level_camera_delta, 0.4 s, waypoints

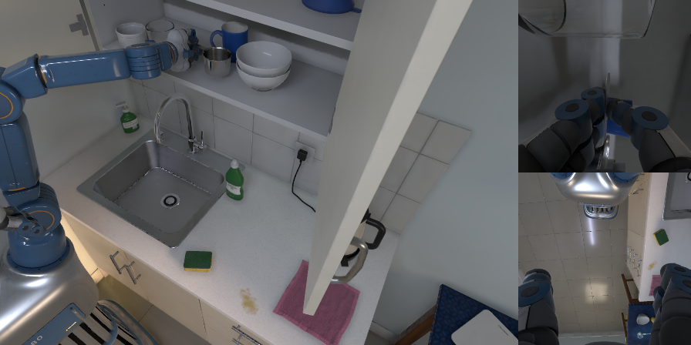R -424 518 273, 0 100 0, 61 0 80, 115, tips 0 -72 116, 15 70 117, -15 70 117. L -165 460 899, 37 25 89, 7 -97 24, 0, tips 0 12 115, 16 -6 119, -15 -8 120. Camera 1112, 4 74 67, 100 -5 0

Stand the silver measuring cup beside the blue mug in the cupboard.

R500500500 L500509500500500500500t500487491i500505497m499512493
